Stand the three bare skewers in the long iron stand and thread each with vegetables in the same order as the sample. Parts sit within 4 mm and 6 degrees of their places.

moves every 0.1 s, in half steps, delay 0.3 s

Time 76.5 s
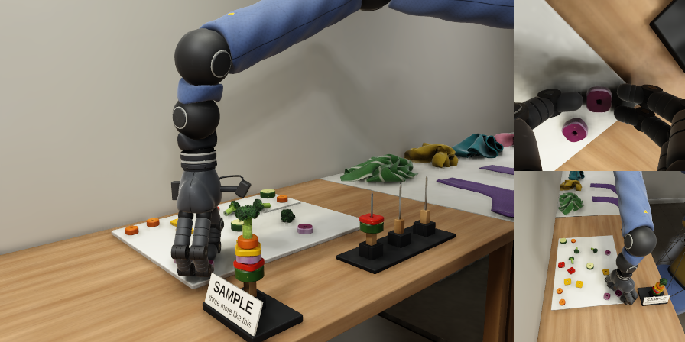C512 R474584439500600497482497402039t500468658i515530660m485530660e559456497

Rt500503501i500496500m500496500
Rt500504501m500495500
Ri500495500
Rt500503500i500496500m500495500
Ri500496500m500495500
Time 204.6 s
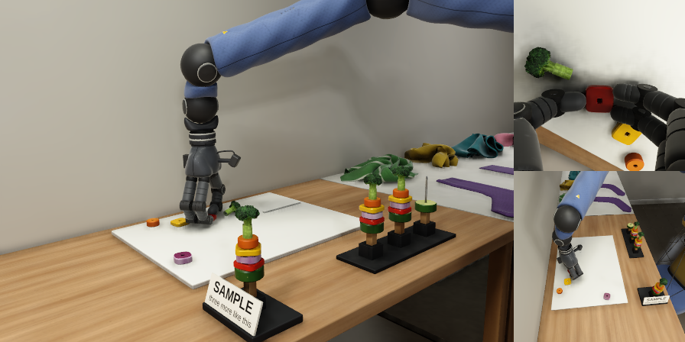C512 R468585508500600500469500405030t500472658i515525660m485525660e571459510

Rt500513495
Ri500488497
Ri500488496m500488496
hold
R503496500
R503486500
R509468495
R523446487502496501500
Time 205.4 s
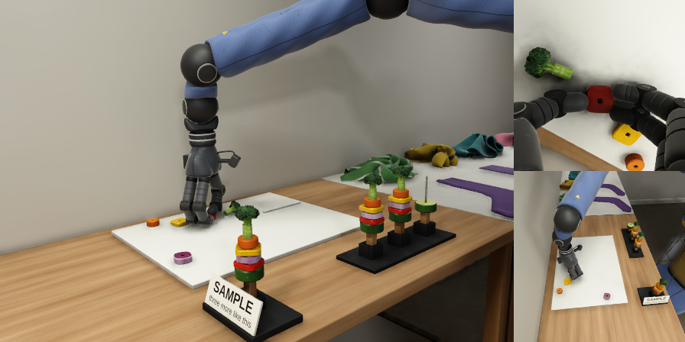C512 R468585508500600500469500405026t500475657i515524659m485524659e571459510

R540432481500490500500
R558428475501484498500e546444516
R569432470501480498500
R574434467498478499500
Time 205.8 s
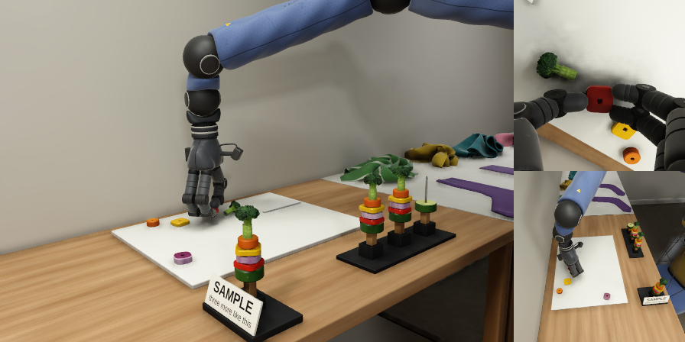C512 R470579507500600501470501405026t500475658i515524659m485524659e575455512

R578438465498476499500
R580440466500476497500e562456518
R583444466498476496500e562458515
R584446464498476496500e565464518
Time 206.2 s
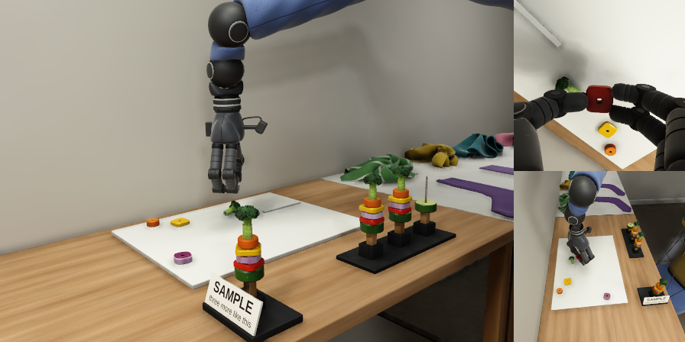C512 R485564501499600502484501401026t500475658i515524659m485524659e588442517

R586448466500478497500e568466518
R586450466500478497500e566470516
R587454464500478497500e567474515
R590456464498476496500e570476514
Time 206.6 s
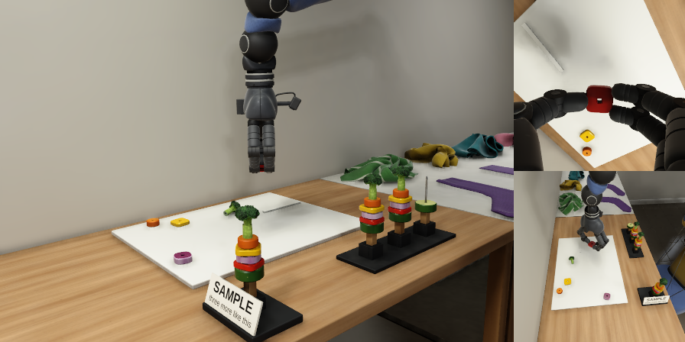C512 R503552494499600502502502400026t500475658i515524659m485524659e604432521

R591458465498476496500e570480514
R591460465500478497500e571482513
R592466463500478497500e573486514
R595470463500478497500e573492514
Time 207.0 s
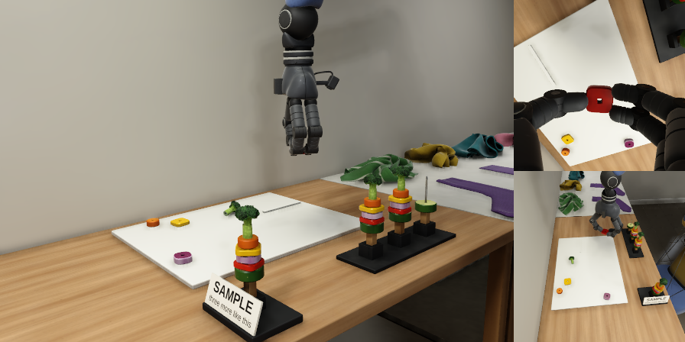C512 R522542487499600502520502402026t500475658i515524659m485523659e621425525

R597476464500478497500e576496514
R598484466498478496500e576502514
R597496467498476496500e572510516
R596512471500476497500e569518519
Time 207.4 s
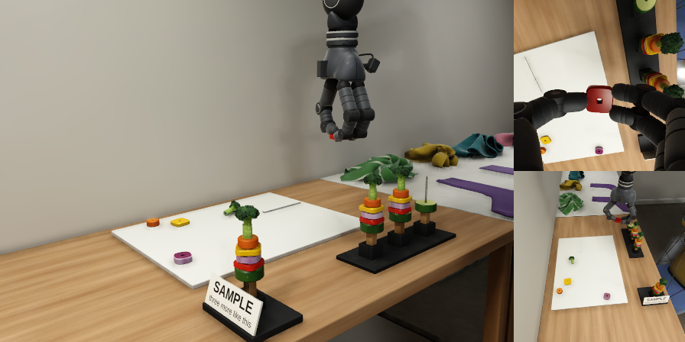C512 R543535480498600502536503407026t500475658i515524659m485523659e637421527

R588532475500480497500e557530522
R576554481500482497500e541542525
R556564491500486497500e526546525
R532558498e511540521
